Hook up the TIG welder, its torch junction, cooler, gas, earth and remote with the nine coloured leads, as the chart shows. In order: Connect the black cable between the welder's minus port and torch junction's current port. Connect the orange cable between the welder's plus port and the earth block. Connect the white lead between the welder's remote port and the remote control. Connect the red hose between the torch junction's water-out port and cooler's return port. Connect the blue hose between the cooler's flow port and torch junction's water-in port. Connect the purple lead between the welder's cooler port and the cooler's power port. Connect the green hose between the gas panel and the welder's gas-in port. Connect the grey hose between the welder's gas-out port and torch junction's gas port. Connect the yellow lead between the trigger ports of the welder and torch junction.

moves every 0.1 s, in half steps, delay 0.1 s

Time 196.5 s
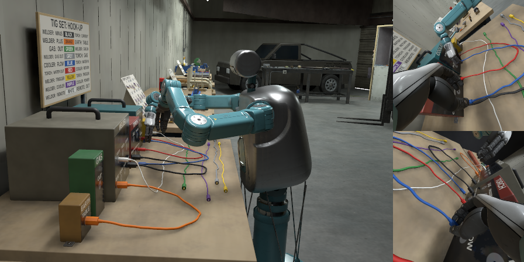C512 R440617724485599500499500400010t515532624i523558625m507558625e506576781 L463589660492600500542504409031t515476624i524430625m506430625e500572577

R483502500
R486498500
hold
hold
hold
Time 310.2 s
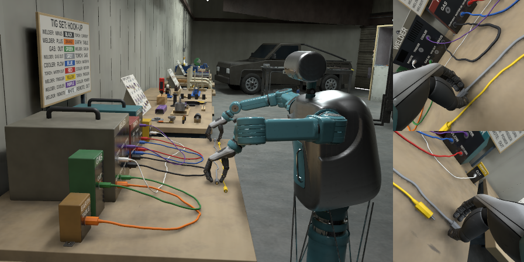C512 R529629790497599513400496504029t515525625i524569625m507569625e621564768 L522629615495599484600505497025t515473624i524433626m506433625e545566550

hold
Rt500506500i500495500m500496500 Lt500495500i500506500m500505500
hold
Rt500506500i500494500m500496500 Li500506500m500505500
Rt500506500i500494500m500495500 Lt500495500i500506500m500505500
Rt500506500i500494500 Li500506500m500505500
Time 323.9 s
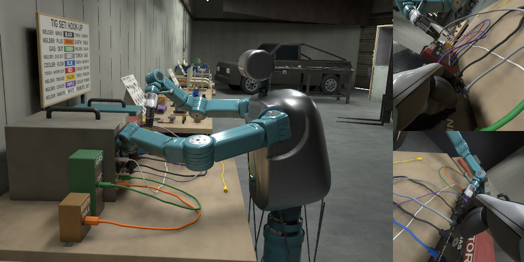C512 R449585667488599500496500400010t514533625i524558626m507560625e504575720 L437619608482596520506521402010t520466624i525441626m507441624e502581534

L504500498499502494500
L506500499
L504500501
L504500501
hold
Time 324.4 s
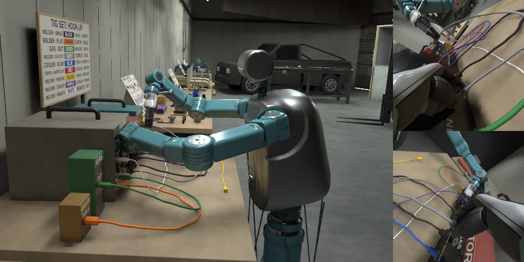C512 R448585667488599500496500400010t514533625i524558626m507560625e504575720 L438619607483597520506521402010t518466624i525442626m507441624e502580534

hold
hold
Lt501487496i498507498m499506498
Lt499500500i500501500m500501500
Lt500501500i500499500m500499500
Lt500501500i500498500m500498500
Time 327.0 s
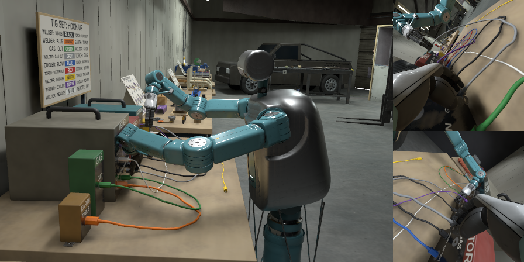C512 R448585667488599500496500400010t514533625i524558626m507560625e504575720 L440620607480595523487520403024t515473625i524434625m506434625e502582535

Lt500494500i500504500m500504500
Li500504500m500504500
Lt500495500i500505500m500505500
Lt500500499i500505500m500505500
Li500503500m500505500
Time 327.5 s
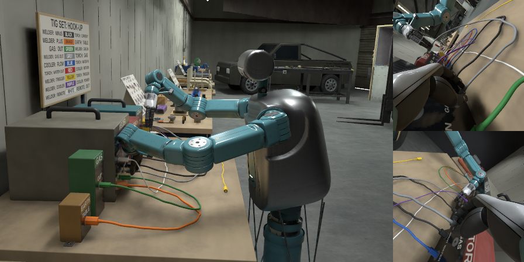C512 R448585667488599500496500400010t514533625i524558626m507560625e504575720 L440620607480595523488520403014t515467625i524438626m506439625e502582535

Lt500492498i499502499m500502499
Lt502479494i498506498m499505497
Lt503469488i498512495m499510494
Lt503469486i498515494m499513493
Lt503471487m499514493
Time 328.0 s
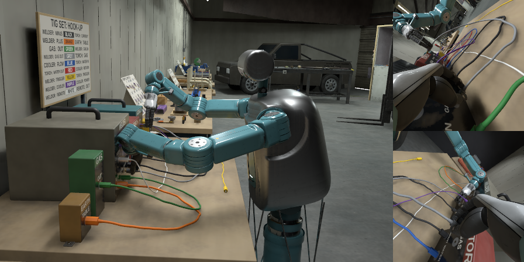C512 R448585667488599500496500400010t514533625i524558626m507560625e504575720 L440620607480595523487520403009t516464624i524440625m506440625e502582535

L498500499m499515493
L497500498
L495500497
L495500497
L492500494
L487500494
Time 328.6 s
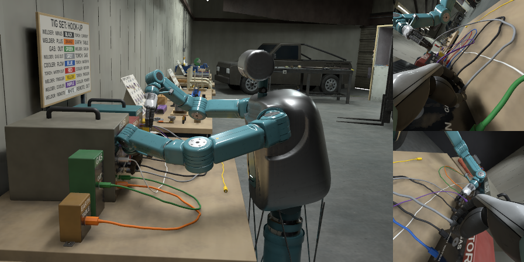C512 R449585667488599500496500400010t514533625i524558626m507560625e504575720 L440620607480595523487520403009t516464624i525440625m505440625e502582535

L485500494
L482502495
L483502493
L481502492
R496502499501500498500 L480500494
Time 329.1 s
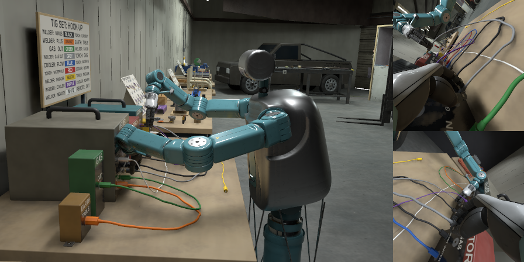C512 R449585667488599500496500400010t514533625i524558626m507560625e504575720 L439620607481595523486521403009t516463624i525440625m505440625e502582536

L482500495
hold
Lt502473488i496516494m500516492
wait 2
L491500496
L501500498e507492483
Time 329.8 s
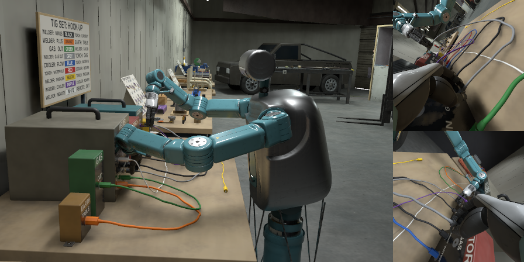C512 R449585667488599501496500400010t514533625i524558626m507560625e503574720 L440620607481595523486520403009t516463624i525440625m506440625e501583537

L506500499
L507500500
hold
L504500501
hold
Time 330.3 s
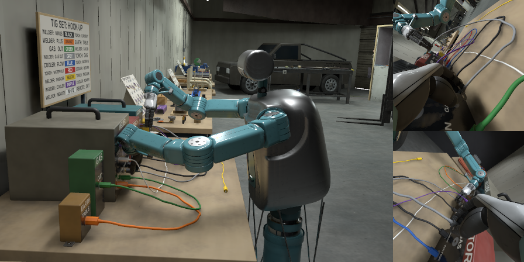C512 R448585667489599501496500400010t514533625i524558626m507560625e503574720 L440620607480595523487520403009t515464624i524441625m505440625e502582534

hold
R500500500
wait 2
L494500498
L485500497
L481500496
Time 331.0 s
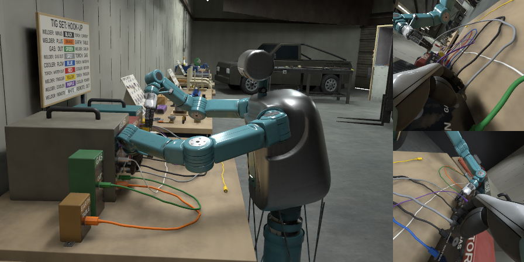C512 R448585667489599501496500400010t514533625i524558626m507560625e503574720 L440620607480595523487520403009t515464624i524441625m505440625e502582534

L479498495
L480498494
L481496492
Rt504520493 L481498489
L481502489
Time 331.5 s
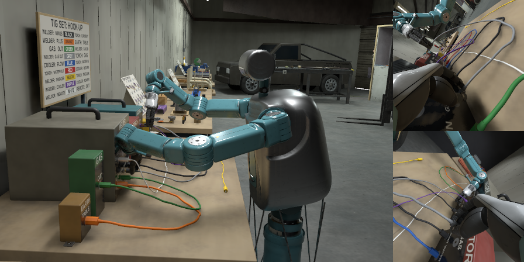C512 R449585667488599501496500400010t514533625i524558626m507560625e504574720 L440620607481596523486520403009t516464624i524440625m506440625e501582536

L480504491
L480504494
L481502496
L481500496
hold
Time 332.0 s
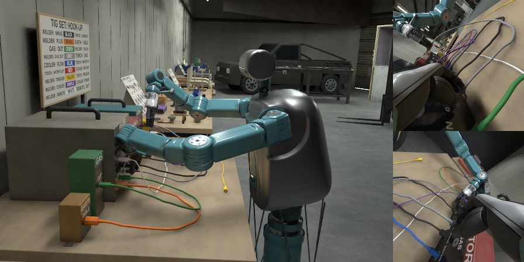C512 R449585667488599501496500400010t514533625i524558626m507559625e504574720 L439620607481595523486520403009t516464624i525440625m506440625e501582536

L480500494t501473488i496516493
hold
hold
L491500496
L499500497
L504500498
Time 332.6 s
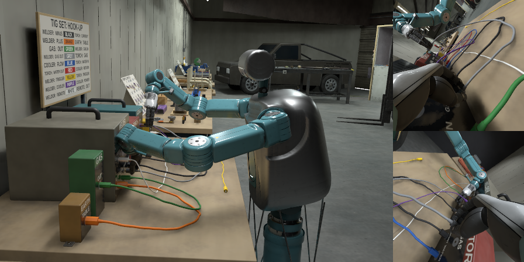C512 R448585667489599501496500400010t514533625i524558626m507559625e504574720 L440620607481595523486520403009t516464624i524440625m505440625e501582536

L506498499
L506500499
hold
hold
hold
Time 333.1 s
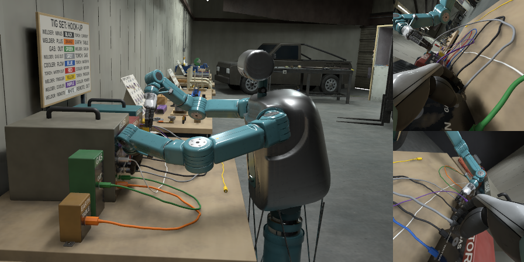C512 R448585667489599501496500400010t514533625i524558626m507559625e503574720 L440620607480595523487520403009t514464624i523441625m505440625e503582534

hold
Lt502486495i499508497m500509496
Lt501500500i500501500m500501500
Lt500501500i500499500m500499500
Lt500501500i500498500m500498500
Lt500501500i500497500m500498500
Lt500502500i500497500m500498500
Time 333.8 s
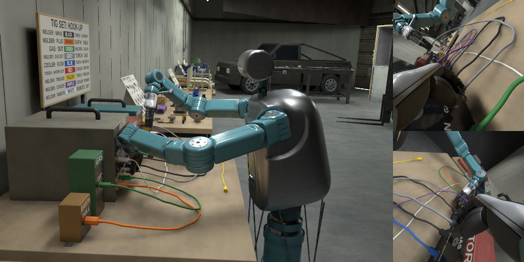C512 R448585667489599501496500400010t514533625i524558626m507559625e503574720 L441620607480595523487520403013t513467624i523439625m505438626e503582534

Lt501509500i500492501m500493500
Lm501494500
Lt501506500i501496500
Lt501502500
hold
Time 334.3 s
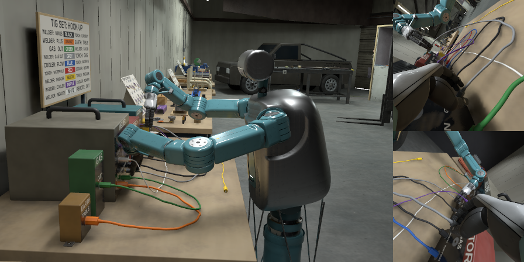C512 R448585667489599501496500400010t514533625i524558626m507559625e503574720 L441620607480595523487520403029t514475624i523431626m506431626e503582534

hold
L500496500500498500500
L497490501500494500500
L494484501501488498500
L493478500501484498500
L492478497501484498500
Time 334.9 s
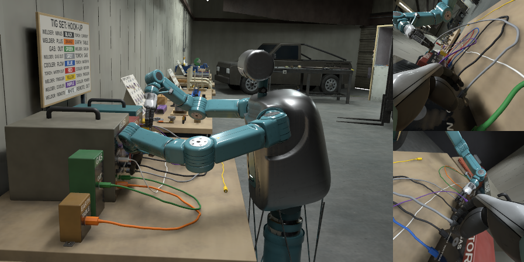C512 R448585667489599501496500400010t514533625i524558626m507559625e503574720 L440618607479595522492521403029t515476624i524431625m506431626e503581533

L494482498499488497500
L496490499498492499500
hold
hold
hold
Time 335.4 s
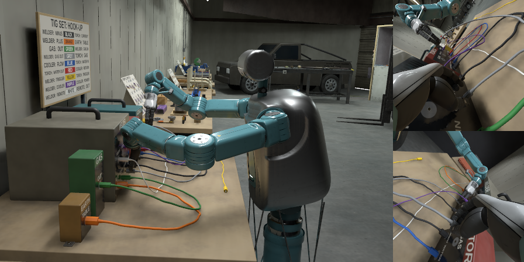C512 R448585667489599501496500400010t514533625i524558626m507559625e503574720 L439614607478596520502520402029t515476624i524431625m506431626e503579532

L503508499500506500500t500498500m500501500
L504514501502510501500t501493499i499502500m500503499
L503520502502514501500t500498500i500502500m500502500e497506508
L503522502501514503500t500496499m500502499
L503518502499514502500t500492498i500504499m500504499
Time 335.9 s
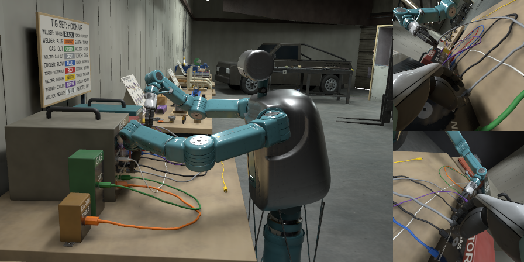C512 R448585667489599501496500400010t514533625i524558626m507559625e503574720 L439616607479595522495521402024t515471624i524433625m506433625e503580532

L503514502499510502500t500501500i500501500m501500500
L502508501m500499501
L500504500500502500500t500506502
L500500500t500503500
Lt500501500
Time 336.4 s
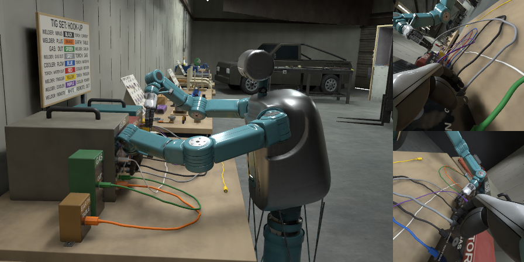C512 R448585667489599501496500400010t514533625i524558626m507559625e503574720 L440620607480595523488521403023t515472624i524434625m506434625e502582534

hold
Lt500495500i500504500m500505500
hold
Li500504500m500506500
Lt500496500i500504500m500506500
Li500504500m500506500
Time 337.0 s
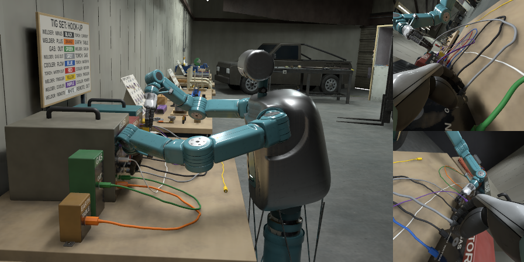C512 R448585667489599501496500400010t514533625i524558626m507559625e503574720 L440620607480595523488521403015t515469624i524438625m506439626e502582534

Lt500501500i500505500m500501499
Lt500494498i499502499m500504498
Lt502481494i498507497m500509495
Lt503473489i498511495m499513493
Lt502479492i498509497m499511495
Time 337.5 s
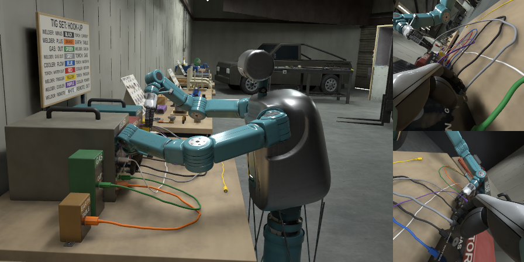C512 R448585667489599501496500400010t514533625i524558626m507559625e503574720 L440620607480595523488521403011t515467624i524441625m507442625e502582534

Li498509497
L498500499t502477491i498511496m499513494
L497500498t503475490i498513495m499515493
L496500495t503472488i497514494m499516492
L493500495
L489500495
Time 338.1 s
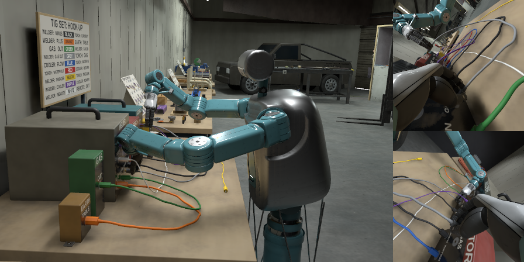C512 R448585667489599501496500400010t514533625i524558626m507559625e504574720 L440620607480595523487521403009t515465624i524441625m505441626e502582534

L485500494
L483500493
L481500492
L481500492
L483500493
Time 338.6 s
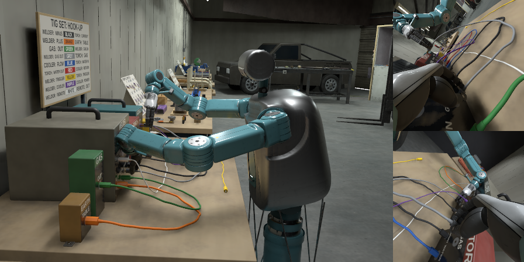C512 R449585667489599501496500400010t514533625i524558626m507559625e504574720 L439620607481595523486521403009t515464623i524440625m504441626e502582536

L482500495
hold
hold
Lt502474488i498515494m501518491
L482500495
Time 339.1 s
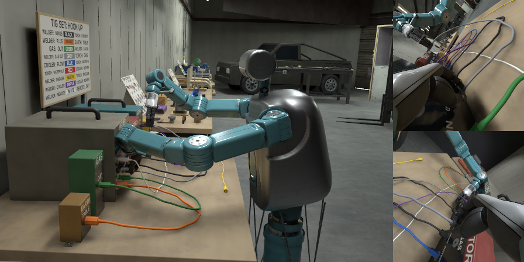C512 R449585667488599501496500400010t514533625i524558626m507559625e504574720 L439620607481595523486521403008t515464623i523441625m504441626e501582536

hold
L493506500500500500500
hold
hold
hold
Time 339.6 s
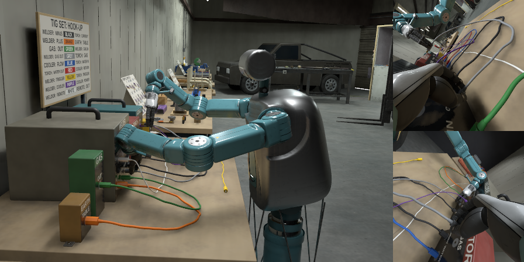C512 R449585667488599501496500400010t514533625i524558626m507559625e503574720 L439620607480595523486521403008t515465624i525442625m506441626e501582536

hold
L494506501501500503500
L494506501500498507500
L497504501499498509500
L497502501499496509500
L496504499501498506500
hold
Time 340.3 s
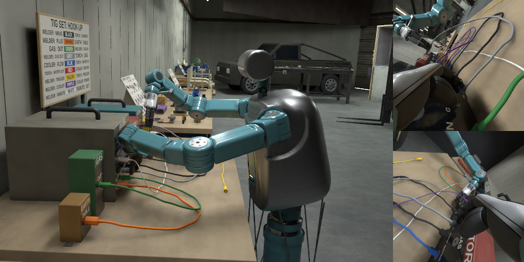C512 R449585667489599501496500400010t514533625i524558626m507559625e503574720 L439620607475594523486519403008t516465624i525442625m506442625e503582534

hold
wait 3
L494502498
L492504497
L489504495
L486504493
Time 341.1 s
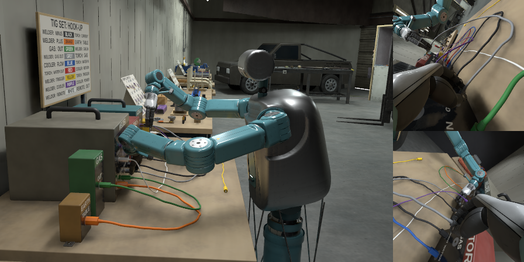C512 R449585667489599501496500400010t514533625i524558626m507559625e503574720 L439620607475594523485520403008t516465624i525442625m506441626e503583534

L483504493
L481504492
L481504492
L485504494
L483504496t502473488i496514495m499516492
hold
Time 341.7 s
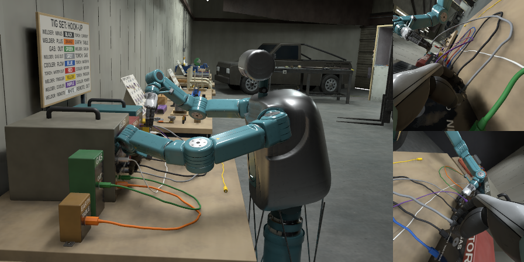C512 R449585667489599501496500400010t514533625i524558626m507559625e504574720 L438620607475594524485520403008t516464623i525441625m507441626e502583535

hold
L485504497
hold
hold
L491504499
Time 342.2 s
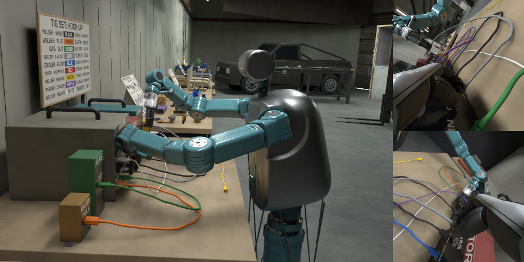C512 R449585667489599501496500400010t514533625i524558626m507559625e503574720 L438620607475594523485520403009t517464623i526440625m508440626e502583535

L496504499
L500504500
L503504499
hold
hold
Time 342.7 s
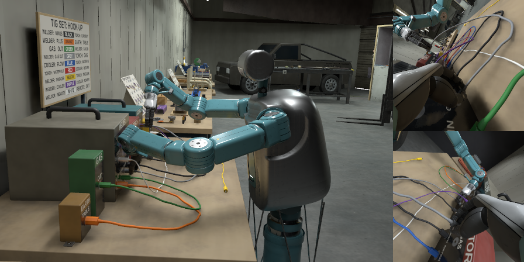C512 R448585667489599501496500400010t514533625i524558626m507559625e503574720 L439620607474594523485520403008t516464623i525441625m508441626e503583534

L502502501
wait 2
R497514501500502500500 Lt501486495i498507498m498509497
R493530500 L503500499t501500500i501500500m500501500
R488550499501504498500 L507490497t500501500i500499500m500499500
R487560498499506497500 L513476495t500501500i500498500m501498500
